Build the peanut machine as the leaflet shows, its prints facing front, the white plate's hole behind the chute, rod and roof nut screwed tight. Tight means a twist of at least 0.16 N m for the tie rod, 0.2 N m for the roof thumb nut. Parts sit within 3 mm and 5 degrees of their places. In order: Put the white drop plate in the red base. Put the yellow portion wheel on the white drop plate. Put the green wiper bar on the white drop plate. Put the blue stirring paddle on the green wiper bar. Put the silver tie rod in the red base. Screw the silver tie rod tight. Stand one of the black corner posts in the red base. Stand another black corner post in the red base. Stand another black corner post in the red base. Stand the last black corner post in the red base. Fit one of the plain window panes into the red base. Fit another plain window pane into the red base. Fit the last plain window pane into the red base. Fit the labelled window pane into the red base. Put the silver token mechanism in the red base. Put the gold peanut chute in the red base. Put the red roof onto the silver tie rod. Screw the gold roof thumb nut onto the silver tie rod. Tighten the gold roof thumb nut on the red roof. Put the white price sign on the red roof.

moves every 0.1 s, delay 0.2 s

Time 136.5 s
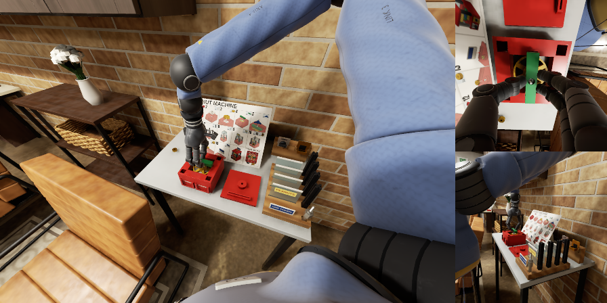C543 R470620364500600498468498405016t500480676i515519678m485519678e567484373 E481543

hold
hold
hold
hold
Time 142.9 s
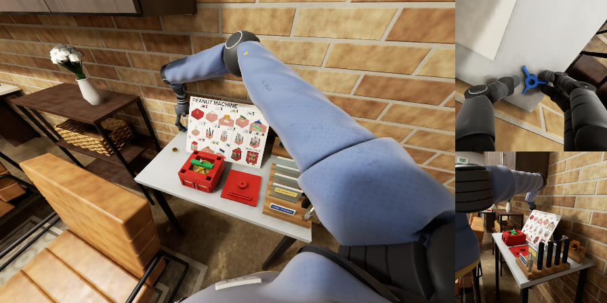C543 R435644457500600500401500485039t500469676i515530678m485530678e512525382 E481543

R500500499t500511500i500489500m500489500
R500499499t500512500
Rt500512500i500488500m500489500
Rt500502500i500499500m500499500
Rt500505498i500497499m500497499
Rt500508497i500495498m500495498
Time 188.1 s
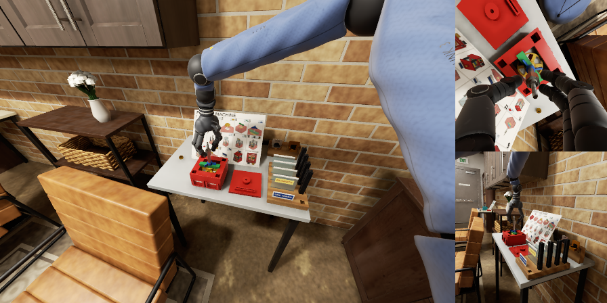C537 R476606396496600497434495425033t500472676i515527678m485527678e568482349 E504537

R498501500500450500500e488481488
R498501500501450500500
R498500499501450500500e486479485
R498500499500450500500
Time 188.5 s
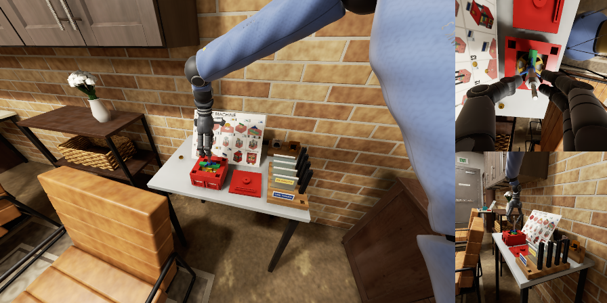C537 R476606395500600496505496400033t500472676i515527678m485527678e559474344 E504537

R498500499500449500500e486479483
R499500499500448501500
R500500498500448501500e487479482
R500501499500448500500
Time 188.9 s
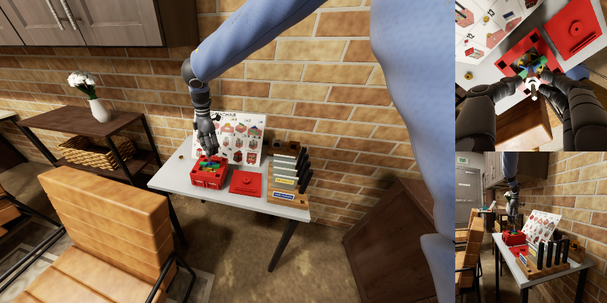C537 R475606395502600497574496433033t500472676i515527678m485527678e550465337 E504537

R500501499501448500500
R500500500501447501500
R501500500500447500500e488482481
R501501500500448500500
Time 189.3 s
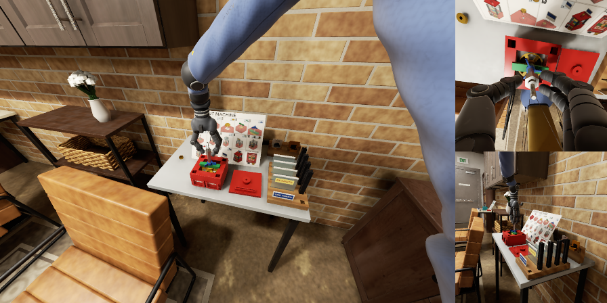C537 R476606394503600501598497518033t500472676i515527678m485527678e541458329 E504537

R501501500500449500500e489485482
R501500501500464501500
R499500501500485501500
hold
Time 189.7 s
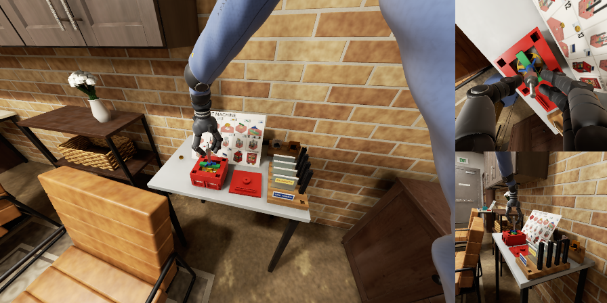C537 R477606394502600503571496570033t500472676i515527678m485527678e534453323 E504537

hold
Rt500506500i500493500m500495500
R499501501t500512500i500487500m500488500e511502504
Rt500505500i500496499m500496500e515503506
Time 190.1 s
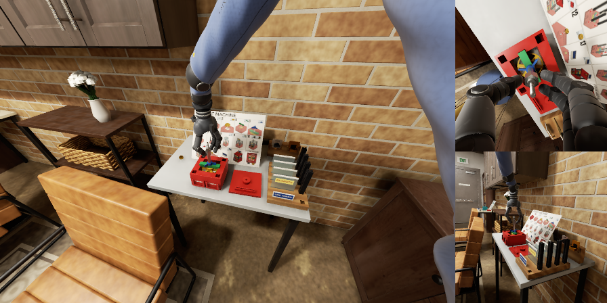C537 R476606394501600503569497572030t500473676i515526678m485526678e534452322 E504537

Rt500504498i500496498m500496499e514503506
Rt500510495i500491496m500494497e514503506
R499501501500504499500t500518492i500486495m500488495e518506509
R498501501500522499500i500486495e534518523
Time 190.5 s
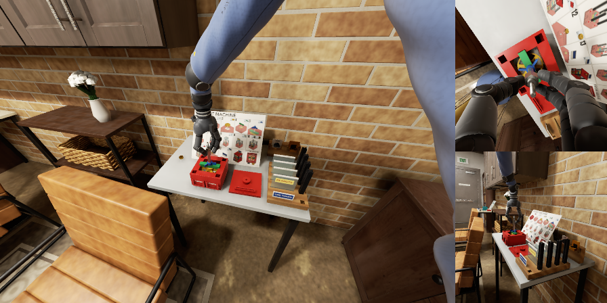C537 R476606394502600503570496571016t500479676i515520678m485516676e539454325 E504537

R498501502499541500500t500517494i500485495m500493498
R498500503499550500500t500514495m500495499
R498500503500552499500t500517493m500495498
R497501503500553499500i500485495
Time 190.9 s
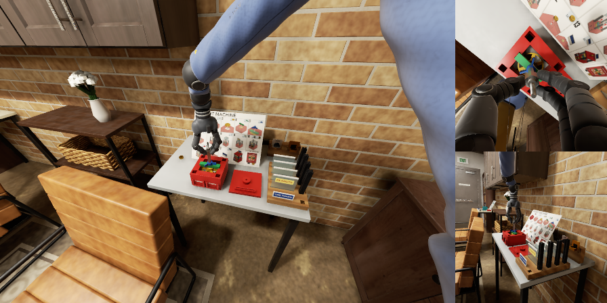C537 R476606394503600501598497518013t500480676i515520678m485512675e549462334 E504537

R498501503500553499500
R499501504500552500500
R499500504500552500500
R500501503499552500500e522518513
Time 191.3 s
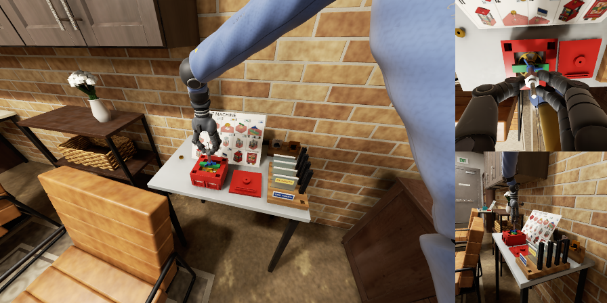C537 R475606394503600498587497451013t500480676i515520678m485512675e556471342 E504537

R500501504499552499500
R501501503499551499500
R501501503500550500500
R502501502500550500500e525518508
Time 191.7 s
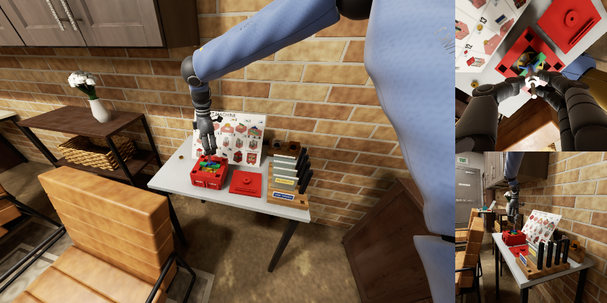C537 R475607395500600496518496402013t500481676i515520678m485512675e563480348 E504537

R502501502499550499500
R502500501499547499500e519511504
R502501501500544500500e519507502
R501501500500543500500
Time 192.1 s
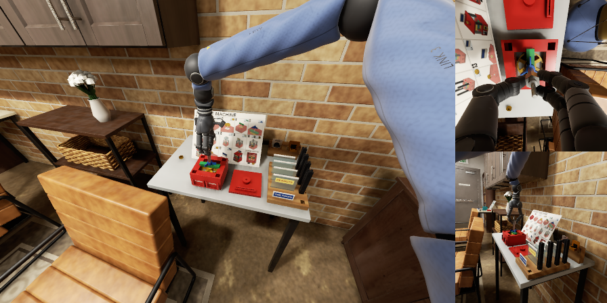C537 R476606396497600496447495415013t500481676i515521678m485513675e570487352 E504537

R502500500500545499500
R501501500500547499500e519514505
R501501499500547500500t500515494i500483494m500493498
R501500499500547500500e516514504
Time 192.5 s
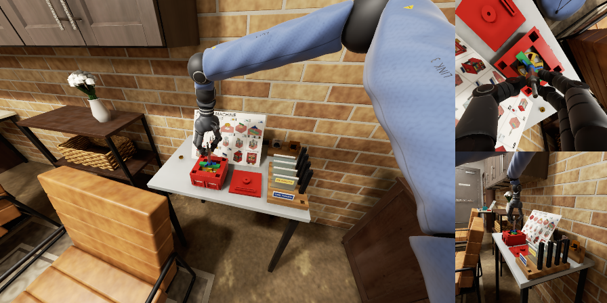C537 R476606396495600498408495460013t500482675i515521678m485513675e575494354 E504537

R500501499499547500500
R500501498499547500500e512512503
R499500498500547499500
R499501499500547499500
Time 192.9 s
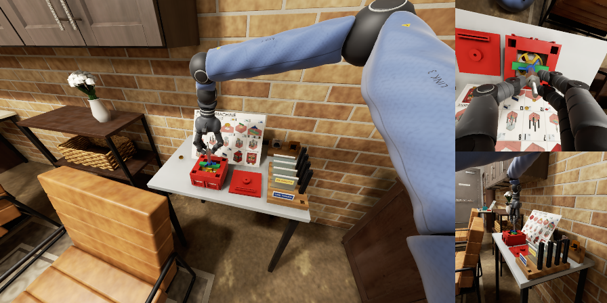C537 R477606395494600501405494531013t500482676i515521678m485513676e579500356 E504537

R499501499500547500500e508511503
R498501499500547500500
R498501499499539500500
R498501500499521500500
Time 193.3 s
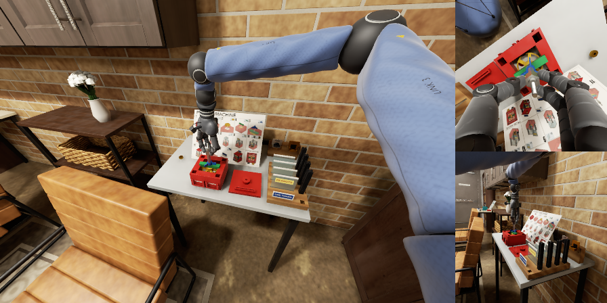C537 R477606395497600504455495589013t500481676i515521678m485512675e579504359 E504537

hold
hold
Rt500513495i500486495e505491496
Rt500506498i500494498m500498499e504487494
